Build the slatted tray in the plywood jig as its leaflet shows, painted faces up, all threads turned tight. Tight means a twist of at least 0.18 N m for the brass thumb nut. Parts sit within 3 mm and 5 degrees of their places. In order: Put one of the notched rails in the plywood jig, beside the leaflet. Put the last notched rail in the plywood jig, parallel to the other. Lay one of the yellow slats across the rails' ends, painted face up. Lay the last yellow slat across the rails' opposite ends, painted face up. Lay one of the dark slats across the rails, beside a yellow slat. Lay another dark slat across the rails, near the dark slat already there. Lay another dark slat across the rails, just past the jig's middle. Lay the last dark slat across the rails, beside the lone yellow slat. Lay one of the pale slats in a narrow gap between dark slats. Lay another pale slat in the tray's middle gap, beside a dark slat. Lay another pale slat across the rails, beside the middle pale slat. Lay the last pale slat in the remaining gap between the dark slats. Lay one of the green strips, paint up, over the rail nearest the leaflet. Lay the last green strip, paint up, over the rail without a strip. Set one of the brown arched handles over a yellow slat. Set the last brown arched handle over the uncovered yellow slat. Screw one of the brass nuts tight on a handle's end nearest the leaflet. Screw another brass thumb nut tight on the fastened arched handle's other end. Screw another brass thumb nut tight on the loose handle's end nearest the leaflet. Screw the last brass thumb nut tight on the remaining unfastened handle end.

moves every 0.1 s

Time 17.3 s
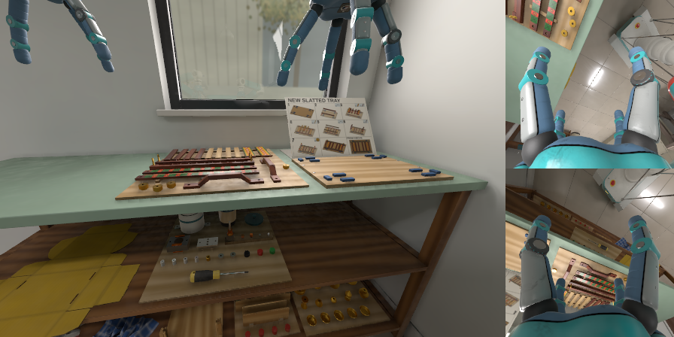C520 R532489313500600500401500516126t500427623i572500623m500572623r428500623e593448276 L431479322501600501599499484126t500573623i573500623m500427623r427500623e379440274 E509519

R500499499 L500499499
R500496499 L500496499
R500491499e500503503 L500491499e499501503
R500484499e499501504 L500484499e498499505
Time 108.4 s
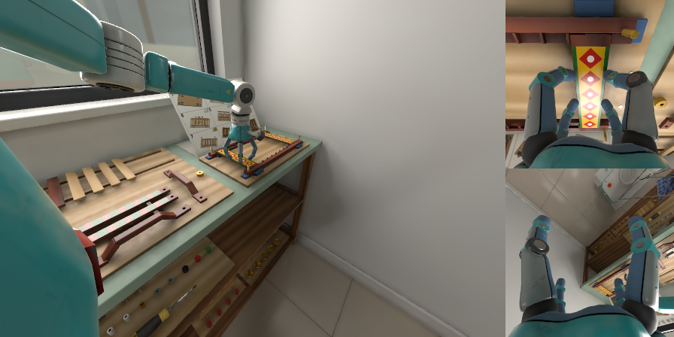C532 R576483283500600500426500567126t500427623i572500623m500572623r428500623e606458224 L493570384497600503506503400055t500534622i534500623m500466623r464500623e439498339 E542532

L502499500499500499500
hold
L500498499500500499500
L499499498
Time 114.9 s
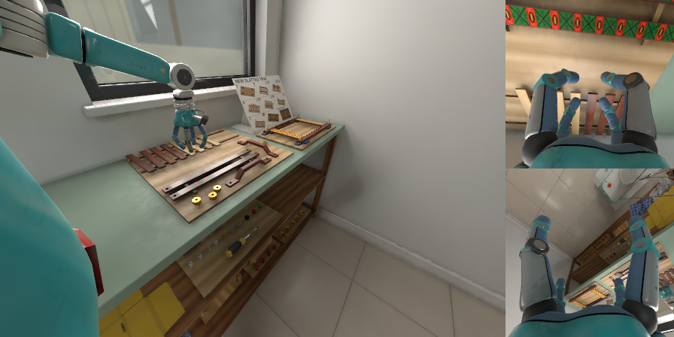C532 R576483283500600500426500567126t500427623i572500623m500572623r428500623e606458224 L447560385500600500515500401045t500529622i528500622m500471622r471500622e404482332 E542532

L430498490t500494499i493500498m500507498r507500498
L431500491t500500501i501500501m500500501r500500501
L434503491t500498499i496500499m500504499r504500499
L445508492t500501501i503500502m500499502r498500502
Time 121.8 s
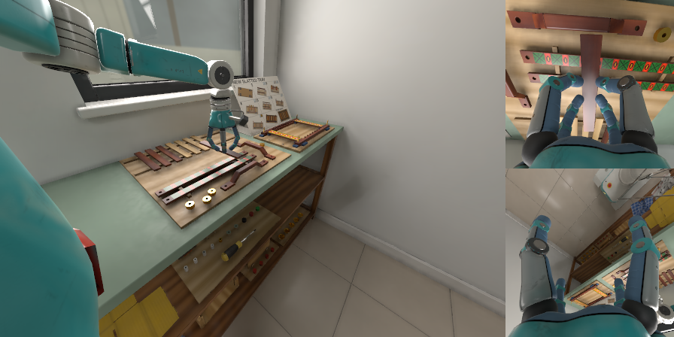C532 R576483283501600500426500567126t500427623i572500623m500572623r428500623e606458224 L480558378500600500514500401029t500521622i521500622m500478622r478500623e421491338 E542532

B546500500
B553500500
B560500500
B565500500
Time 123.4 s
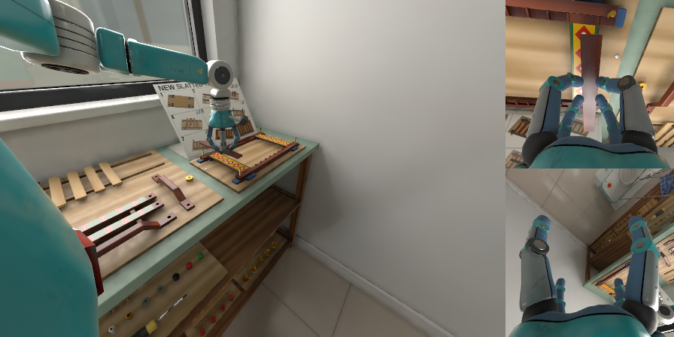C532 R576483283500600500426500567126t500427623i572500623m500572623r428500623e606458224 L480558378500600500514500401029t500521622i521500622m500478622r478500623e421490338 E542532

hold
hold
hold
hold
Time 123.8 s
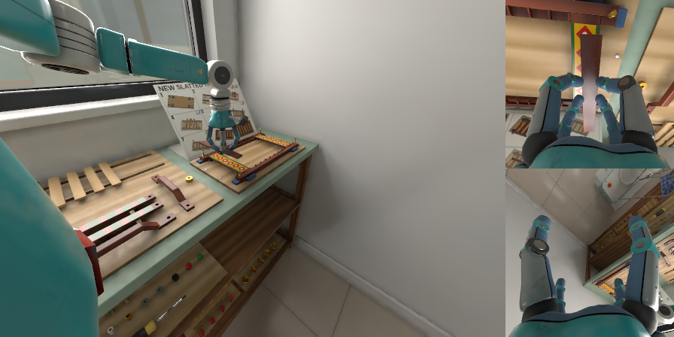C532 R576483283500600500426500567126t500427623i572500623m500572623r428500623e606458224 L480558378500600500514500401029t500521622i521500622m500478622r478500623e421491338 E542532

hold
hold
L504498501500501500500
L510499504500502500500
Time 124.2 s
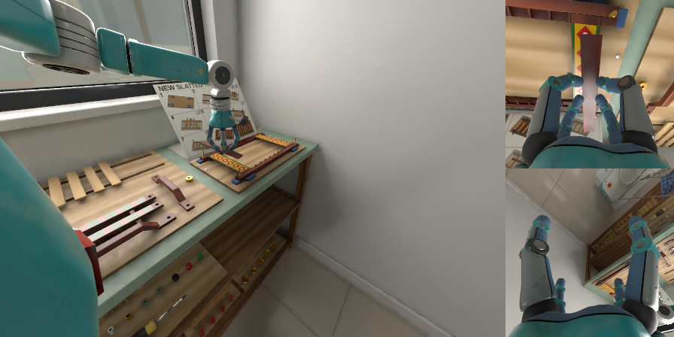C532 R576483283500600500426500567126t500427623i572500623m500572623r428500623e606458224 L481558378500600500514500401029t500521622i521500622m500478622r478500623e422491338 E542532

L520500509500504500500
L526503512500506500500
L523513510500505500500
L515522506500503500500
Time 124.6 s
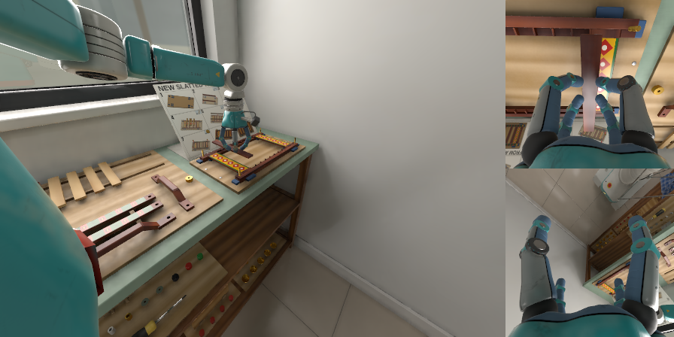C532 R576483283500600500426500567126t500427623i572500623m500572623r428500623e606458224 L490561382500600500507500400029t500521622i521500622m500478622r478500623e433494339 E542532

L506521502501502500500
L502513500501501499500
L499505499
hold
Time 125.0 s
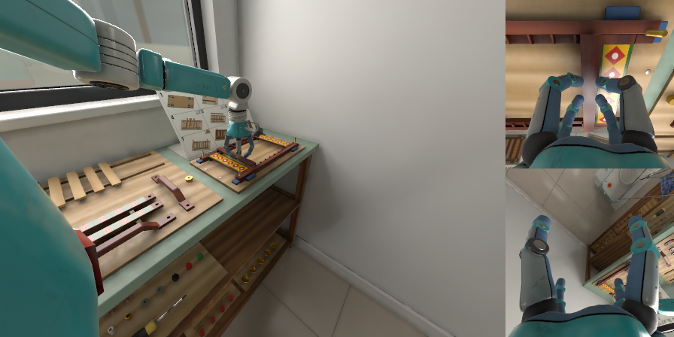C532 R576483283500600500426500567126t500427623i572500623m500572623r428500623e606458224 L492568383500600500506500400029t500521622i521500622m500478622r478500623e437497339 E542532

hold
L500499499
hold
L500501501501499501500
L500502502501498502500
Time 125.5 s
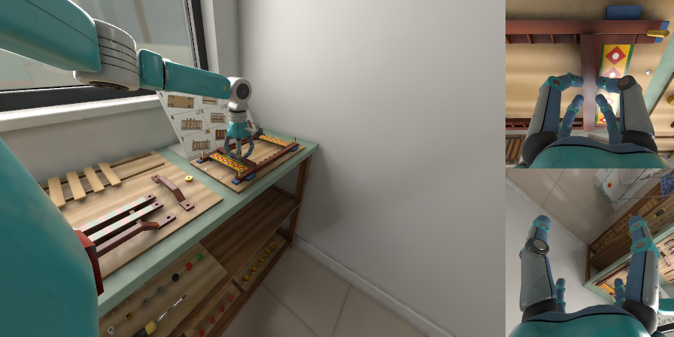C532 R576483283500600500426500567126t500427623i572500623m500572623r428500623e606458224 L492568383500600501506501400029t500521622i521500622m500478622r478500623e437498339 E542532

L500503501501498501500
L500504500
L500503500
L500501501
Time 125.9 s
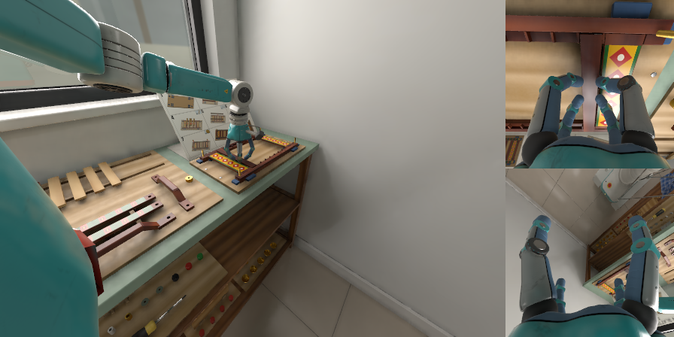C532 R576483283500600500426500567126t500427623i572500623m500572623r428500623e606458224 L492570384499600501508501400029t500521622i521500622m500478622r478500623e438499338 E542532

L500499500
L498498498
L498498497
L500499497
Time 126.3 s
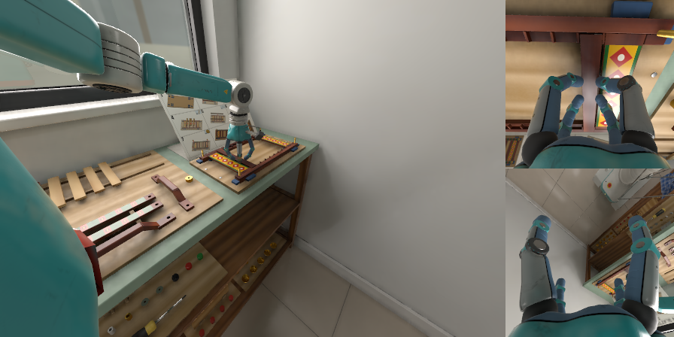C532 R576483283500600500426500567126t500427623i572500623m500572623r428500623e606458224 L492570384499600502508502400029t500521622i521500622m500478622r478500623e438499338 E542532

L502499498499500499500
L502499500
L501499500
L499499498
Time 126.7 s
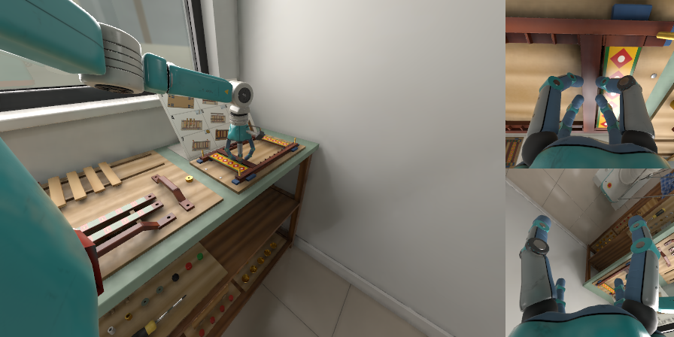C532 R576483283500600500426500567126t500427623i572500623m500572623r428500623e606458224 L493570384499600501508501400029t500521622i521500622m500478622r478500623e439499339 E542532

hold
L499500499
hold
hold
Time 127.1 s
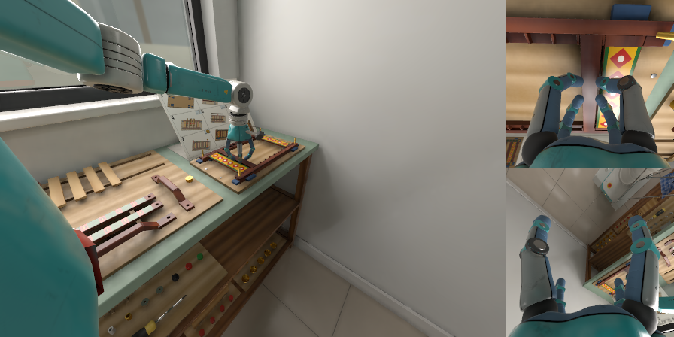C532 R576483283500600500426500567126t500427623i572500623m500572623r428500623e606458224 L493570384500600501508501400029t500521622i521500622m500478622r478500623e438499338 E542532

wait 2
Lt500498498i494500497m500506497r507500496
Lt500505500i503500500m500497500r497500499
Lt500509501i508500501m500493501r492500500
L499499500t500510502i509500501m500492501r491500501
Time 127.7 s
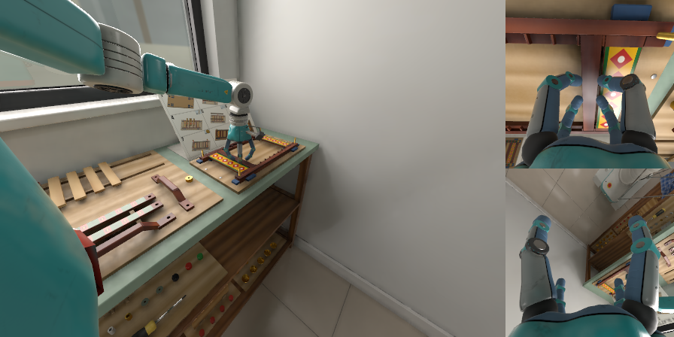C532 R576483283500600500426500567126t500427623i572500623m500572623r428500623e606458224 L493571384500600501508501400038t500525622i525500623m500474623r475500622e438499338 E542532

L499499500r491500502
Lt500506501r494500501
Lt500504501i501500500m500499500r495500501
L499498499
L499494499t500501500i498500499m500502499r501500500
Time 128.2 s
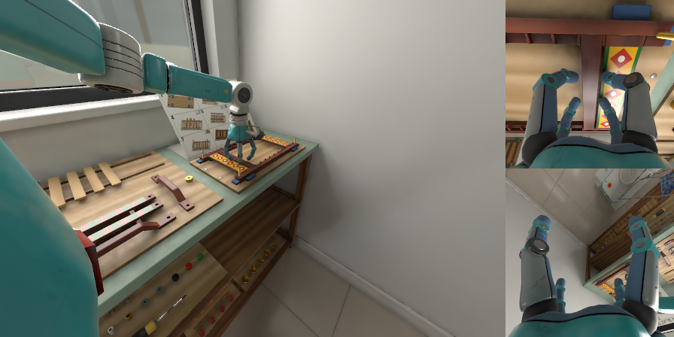C532 R576483283500600500426500567126t500427623i572500623m500572623r428500623e606458224 L493570384500600500508501400048t500531623i530500623m500470623r469500623e438499338 E542532

L498488500t500495499i492500498m500508498r509500498
L495478501t500490497i487500496m500513496r515500495
L487473503t500499500i502500501m500498501r499500500
L472477506499501499500t500503501r495500502
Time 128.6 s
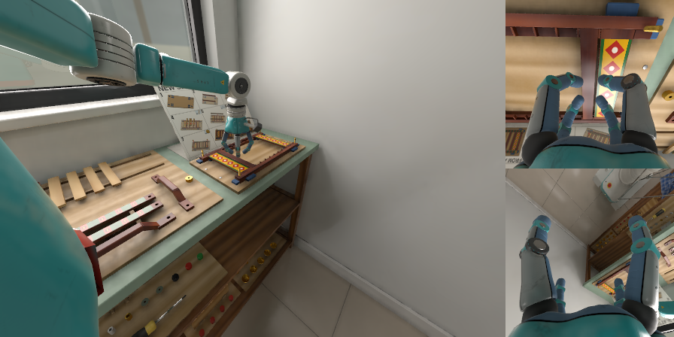C532 R576483283500600500426500567126t500427623i572500623m500572623r428500623e606458224 L490563384500600501508501400033t500525621i522500621m500478621r478500620e434495339 E542532

L461484507
L460492507500501500500
L468497506
L478499504500501500500r499500500
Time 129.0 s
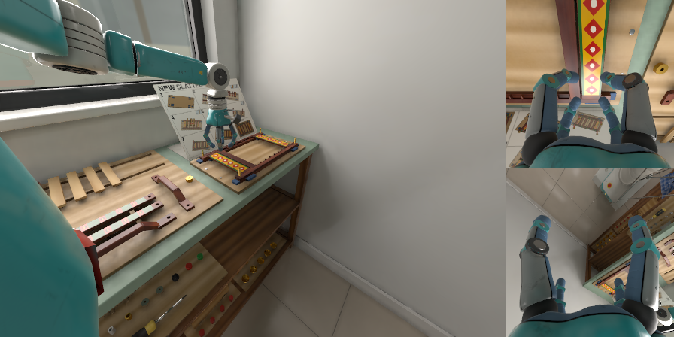C532 R576483283500600500426500567126t500427623i572500623m500572623r428500623e606458224 L475559388500600500506500400045t500529623i529500623m500471623r471500623e423491338 E542532

L487498503
hold
hold
L500499499
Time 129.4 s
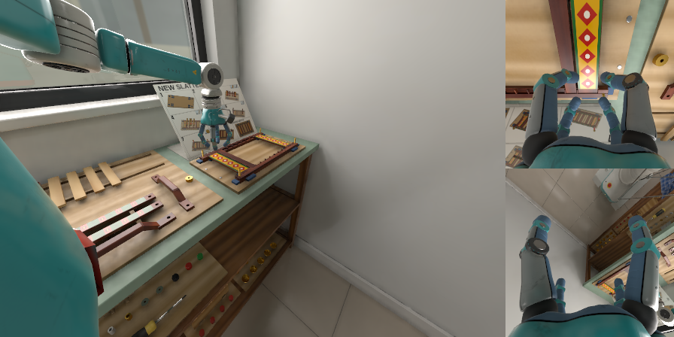C532 R576483283500600500426500567126t500427623i572500623m500572623r428500623e606458224 L471559388500600500506500400046t500530623i529500623m500471623r470500623e421490338 E542532

hold
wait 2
L500498500
L501498500
hold
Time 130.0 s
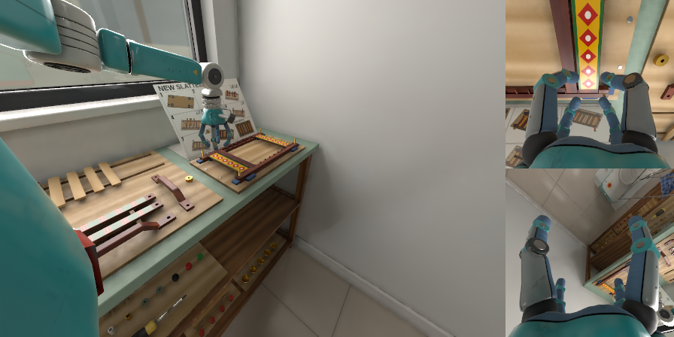C532 R576483283500600500426500567126t500427623i572500623m500572623r428500623e606458224 L472559389500600500506500400046t500530623i529500623m500471623r470500623e422490338 E542532

hold
hold
B497500500
B490500500
B479500500
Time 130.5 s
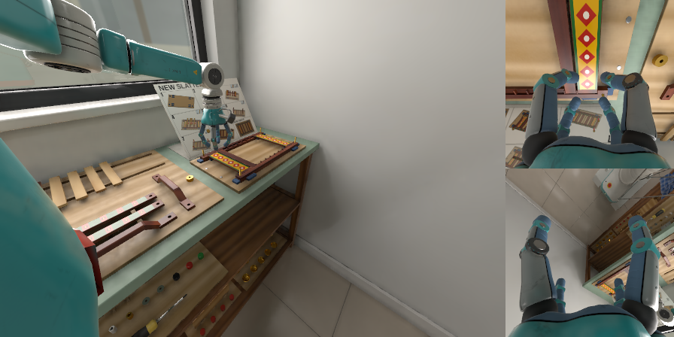C532 R576484283500600500426500567126t500427623i572500623m500572623r428500623e605458223 L472559388500600500506500400046t500530623i529500623m500471623r470500623e421490337 E542532

B469500500
B460500500
B452500500
B445500501
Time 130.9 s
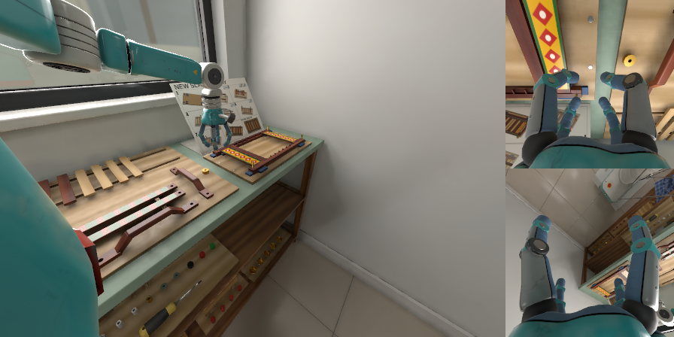C532 R576483283500600500426500567126t500427623i572500623m500572623r428500623e606458224 L472559389500600500506500400046t500530623i529500623m500471623r470500623e421490338 E542532

B439500501
B434500501
B431500501
B430500501
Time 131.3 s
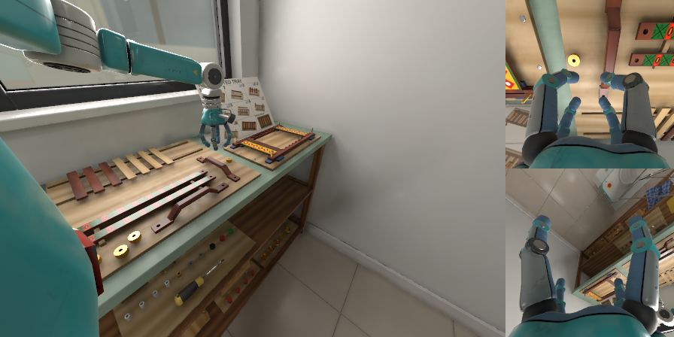C532 R576483283500600500426500567126t500427623i572500623m500572623r428500623e606458224 L472559389500600500506500400046t500530623i529500623m500471623r470500623e422490338 E542532

B431500501
B434500501
B438500502
B443500502
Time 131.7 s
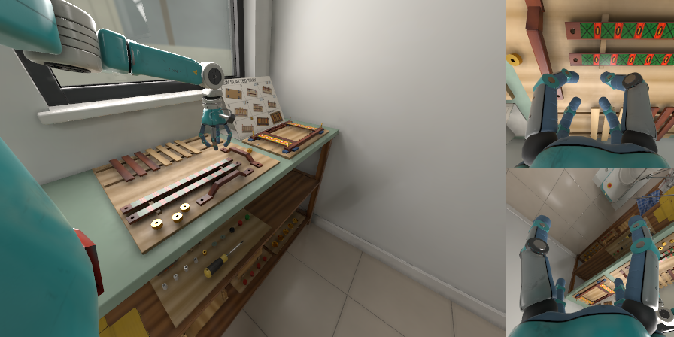C532 R576483283500600500426500567126t500427623i572500623m500572623r428500623e606458224 L472559389500600500506500400046t500530623i529500623m500471623r470500623e422490338 E542532

B450500501
B458500501
B467500501
B477500501
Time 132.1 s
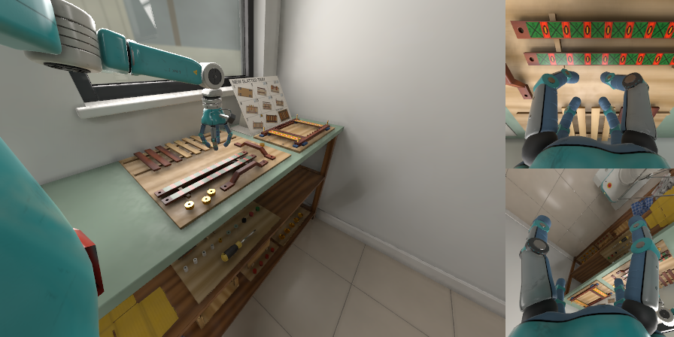C532 R576483283501600500426500567126t500427623i572500623m500572623r428500623e606458224 L472559389500600501506500400046t500530623i529500623m500471623r470500623e422490338 E542532

B487500501
hold
hold
hold
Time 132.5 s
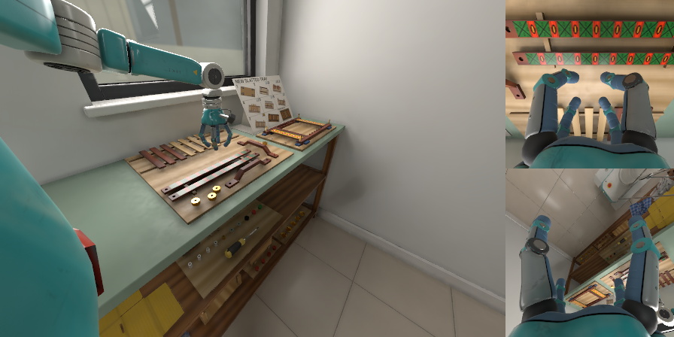C532 R576483283500600500426500567126t500427623i572500623m500572623r428500623e606458224 L472559389500600500506500400046t500530623i529500623m500471623r470500623e421490338 E542532

hold
hold
hold
hold
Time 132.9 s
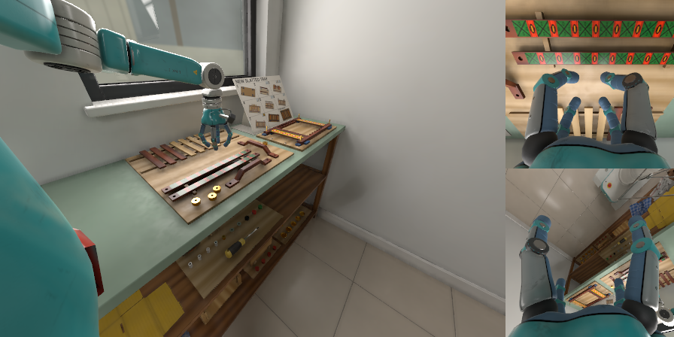C532 R576483283500600500426500567126t500427623i572500623m500572623r428500623e606458224 L472559389500600500506500400046t500530623i529500623m500471623r470500623e422490338 E542532

L494499499
L487498499
L475498499
L464499498
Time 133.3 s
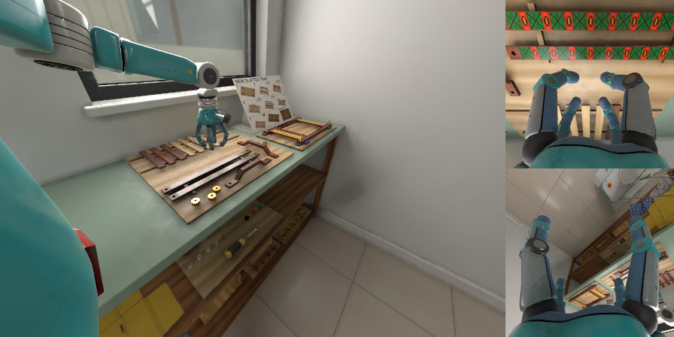C532 R576483283500600500426500567126t500427623i572500623m500572623r428500623e606458224 L469559389500600500506500400046t500530623i529500623m500471623r470500623e418489337 E542532

L451499498
L441498497
L435498497
L433499497
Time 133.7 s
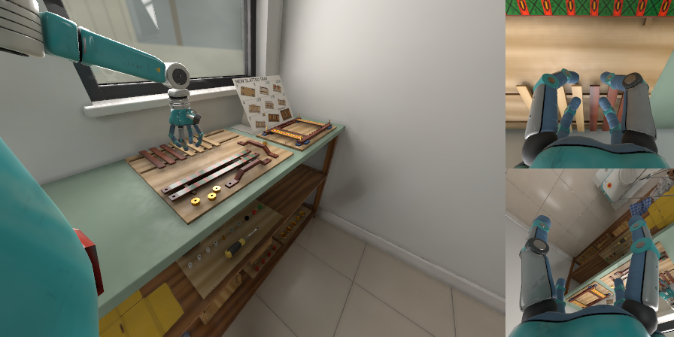C532 R576483283500600500426500567126t500427623i572500623m500572623r428500623e606458224 L443559388500600500506500400046t500530623i529500623m500471623r470500623e403482331 E542532

L435501498
L439504498499501500500
L450509498
L463513498
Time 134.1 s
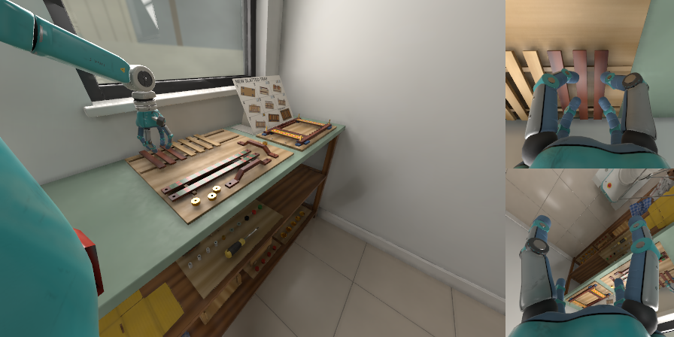C532 R576483283500600500426500567126t500427623i572500623m500572623r428500623e606458224 L418562388500600500505500400046t500530623i529500623m500471623r470500623e394478326 E542532

L479514498
L492512499
L499507499
hold
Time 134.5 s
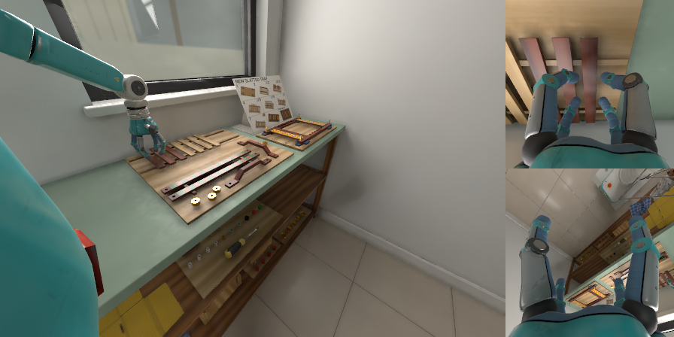C532 R576483283500600500426500567126t500427623i572500623m500572623r428500623e606458224 L412567387500600500505500400046t500530623i529500623m500471623r470500623e394481325 E542532

hold
hold
hold
L500500500i499500500r501500500
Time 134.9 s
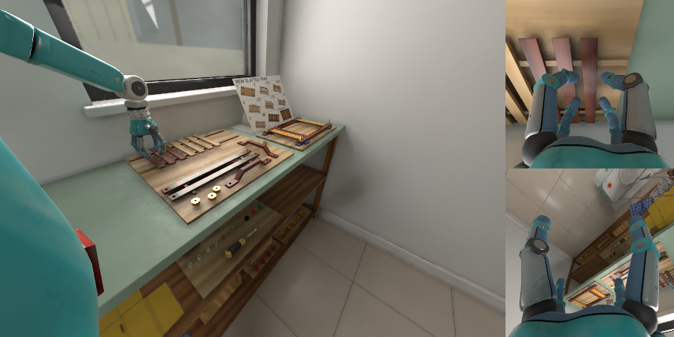C532 R576483283500600500426500567126t500427623i572500623m500572623r428500623e606458224 L412567387500600500505500400046t500530623i529500623m500471623r470500623e394481325 E542532

L499502501501499500500t500497499i494500498m500506498r506500498
L498506501t500498500i498500500m500502500r502500500
L497509501t500497500i495500499m500505499r505500499
L497511501t500500501i502500501m500499501r499500501
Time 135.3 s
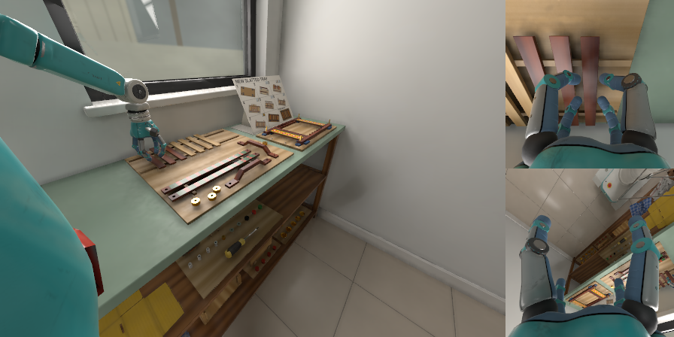C532 R576483283500600500426500567126t500427623i572500623m500572623r428500623e606458224 L412570388500600500506500400040t500527623i526500622m500474622r474500623e395483325 E542532

L498510501500499500500
L499507500i502500501
L500504500
hold
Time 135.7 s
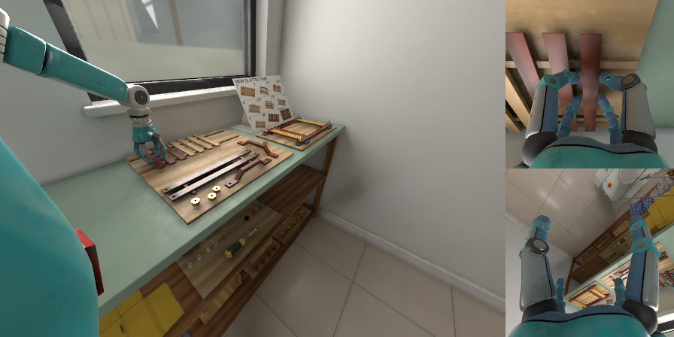C532 R576483283500600500426500567126t500427623i572500623m500572623r428500623e606458224 L412574388500600500507500400041t500528623i528500623m500473623r473500623e396486326 E542532

hold
hold
hold
hold
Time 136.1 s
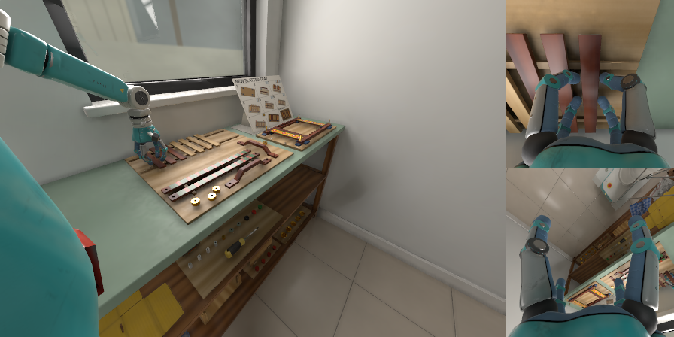C532 R576483283500600500426500567126t500427623i572500623m500572623r428500623e606458224 L412574388500600500507500400042t500528623i527500623m500473623r473500623e396486326 E542532

L498498498
hold
L499499499
hold
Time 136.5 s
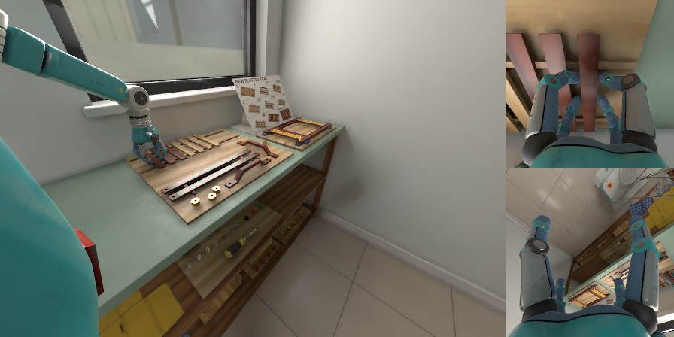C532 R576483283500600500426500567126t500427623i572500623m500572623r428500623e606458224 L411574388500600500507500400042t500528623i527500623m500473623r473500623e396486326 E542532

hold
Lt500495500i495500500m500504500r504500500
Lt500494500m500505500r505500500
Lt500494500i494500500m500505500r505500500
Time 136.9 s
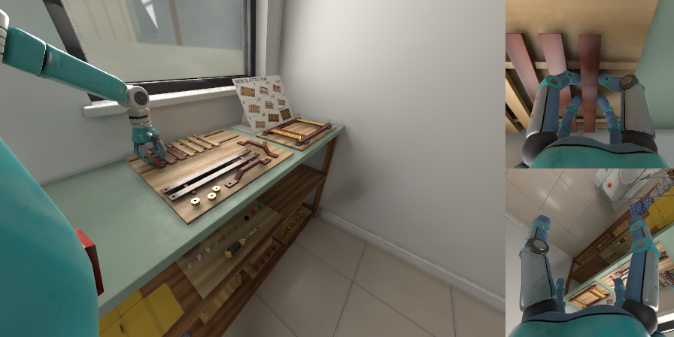C532 R576483283500600500426500567126t500427623i572500623m500572623r428500623e606458224 L411574388500600500507500400036t500525624i525500624m500475623r475500623e396486326 E542532

Lt500499500i498500500m500501500r501500500
Lt500495497i493500497m500507497r507500497
Lt500491496i487500494m500512495r512500495
L500498500t500488495i484500493m500516493r516500493
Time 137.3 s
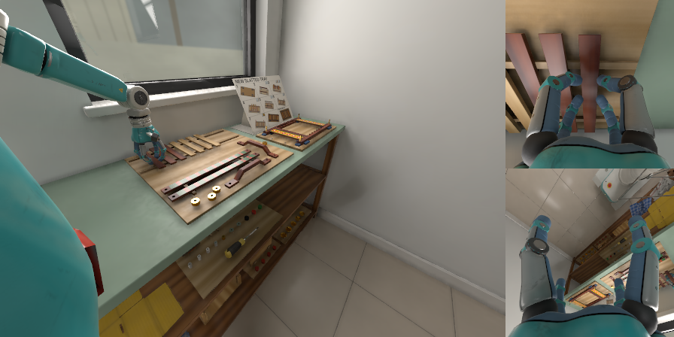C532 R576483283500600500426500567126t500427623i572500623m500572623r428500623e606458224 L411574388500600500507500400032t500523623i523500623m500477622r478500623e396486326 E542532

L500493500t500491497i487500495m500511496r512500496
L500487499t500494498i490500496r511500496
L505475499t500493497i488500495m500511495r512500495
L513467498i487500494m500512494r513500494
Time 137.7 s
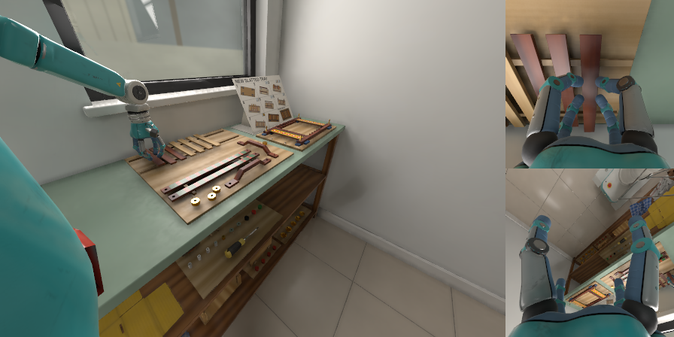C532 R576483283500600500426500567126t500427623i572500623m500572623r428500623e606458224 L412568388500600500507500400029t500520622i521500622m500478622r478500623e394482325 E542532

L532468497
L551475495
L563485493
L566494492500501500500
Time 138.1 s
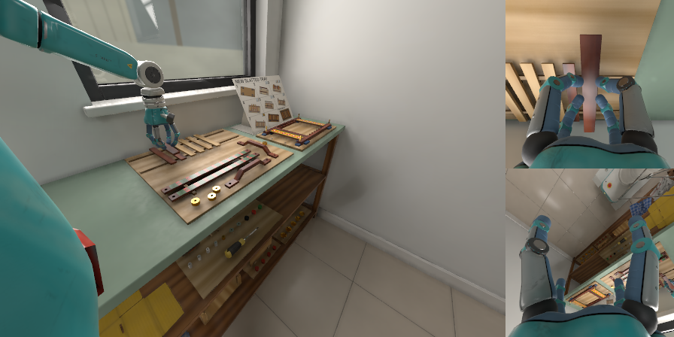C532 R576483283500600500426500567126t500427623i572500623m500572623r428500623e606458224 L428558386500600500507500400029t500520622i521500622m500478622r478500623e397477328 E542532

L568498491
L568498492
L567499492
L564499492
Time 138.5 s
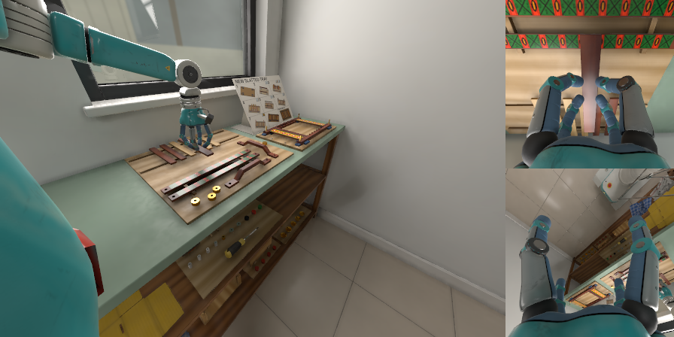C532 R576483283500600500426500567126t500427623i572500623m500572623r428500623e606458224 L460558382500600500506500400029t500520622i521500622m500478622r478500623e409485334 E542532

L555499494
L543499495500501500500
L529499496
L517498497
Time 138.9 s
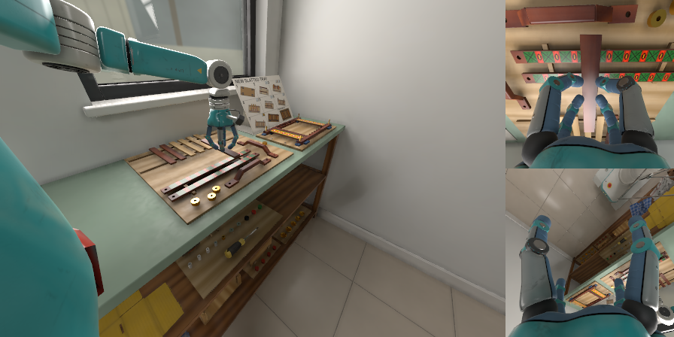C532 R576483283500600500426500567126t500427623i572500623m500572623r428500623e606458224 L480558380500600500505500400029t500520622i521500622m500478622r478500623e422490338 E542532

L508498498
hold
hold
hold
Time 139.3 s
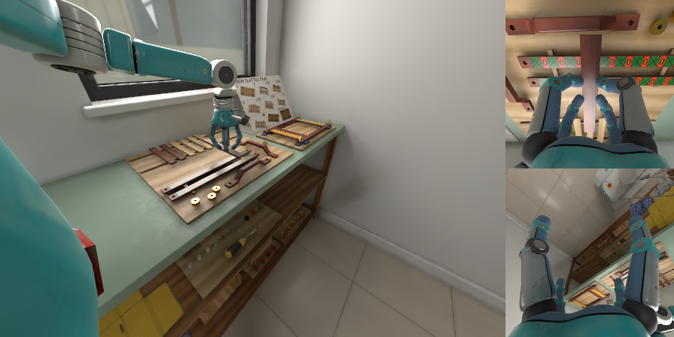C532 R576483283500600500426500567126t500427623i572500623m500572623r428500623e606458224 L482558380500600500505500400029t500520622i521500622m500478622r478500623e424491338 E542532

L500499499 B501500501
B508500501
B517500501
B526500501
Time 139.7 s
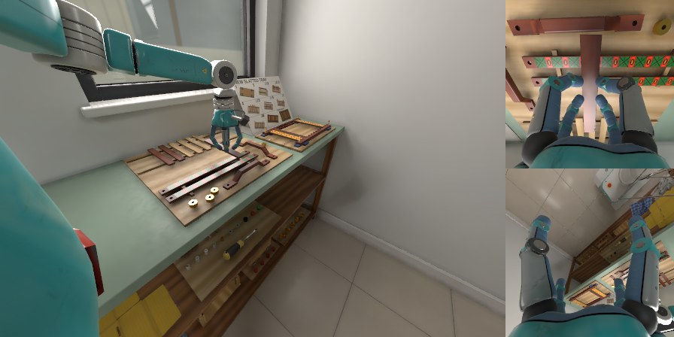C532 R576483283501600500426500567126t500427623i572500623m500572623r428500623e606458224 L482558380500600500505500400029t500520622i521500622m500478622r478500623e424491339 E542532

B535500501
B543500500
B550500500
B557500500
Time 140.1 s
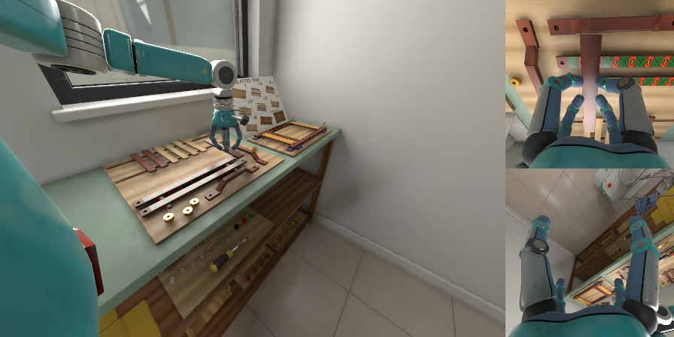C532 R576483283501600500426500567126t500427623i572500623m500572623r428500623e606458224 L482558380500600500505500400029t500520622i521500622m500478622r478500623e424491339 E542532

B562500500
B566500500
B569500500
B571500500
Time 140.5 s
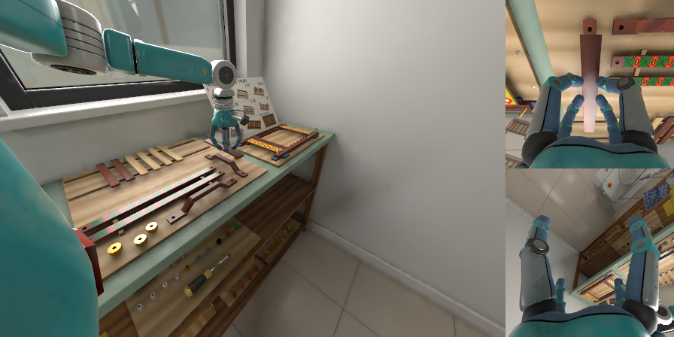C532 R576483283500600500426500567126t500427623i572500623m500572623r428500623e606458224 L482558380500600500505500400029t500520622i521500622m500478622r478500623e424491339 E542532

B571500500
B570500500
B567500500
B563500500
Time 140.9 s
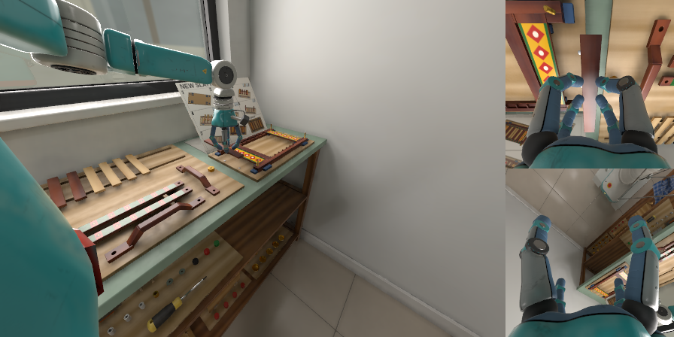C532 R576483283500600500426500567126t500427623i572500623m500572623r428500623e606458224 L482558380500600500505500400029t500520622i521500622m500478622r478500623e423491338 E542532

B559500500
B553500500
B545500500
B537500499
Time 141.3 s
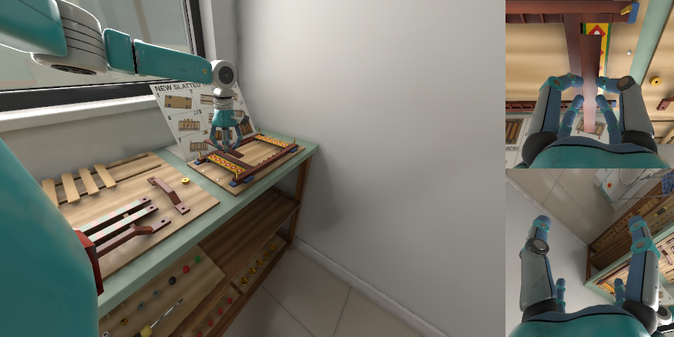C532 R576484283500600500426500567126t500427623i572500623m500572623r428500623e605458223 L482558379500600500505500400029t500520622i521500622m500478622r478500623e423491338 E542532

L498497498 B529500499
B520500499
B511500499
hold
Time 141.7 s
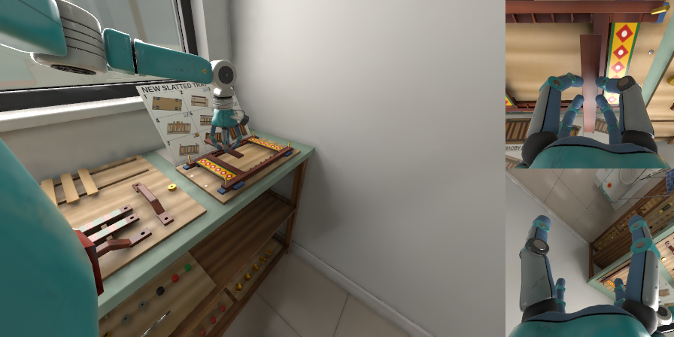C532 R576483283500600500426500567126t500427623i572500623m500572623r428500623e605458223 L482558379500600500505500400029t500520622i521500622m500478622r478500623e423491338 E542532

hold
hold
hold
hold
